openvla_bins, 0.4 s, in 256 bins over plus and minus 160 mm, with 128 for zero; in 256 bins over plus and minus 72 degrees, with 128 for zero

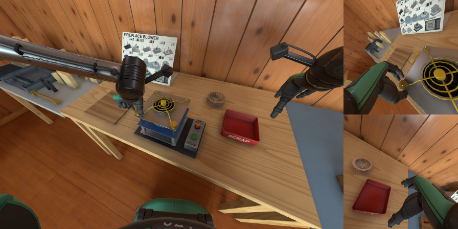R 351 -34 381, 1 66 75, 63 -59 51, 96, tips 15 -12 123, 21 106 124, 4 106 125, -13 107 122, -28 104 102. L -132 -16 443, 1 65 76, 62 59 -51, 33, tips 14 -23 124, 24 -71 125, 6 -71 125, -10 -41 61, -22 -40 55. Base. Head 4 41. Camera 487, -1 -66 -75

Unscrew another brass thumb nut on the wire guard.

128 128 128 128 128 128 255 128 128 128 128 128 128 128 128 128 128 128 128 128 128 128 128 128 128 128 182 191 88 128 128 128 128 128 128 128 128 128 128 128 130 128 128 129 128 128 128 128 128
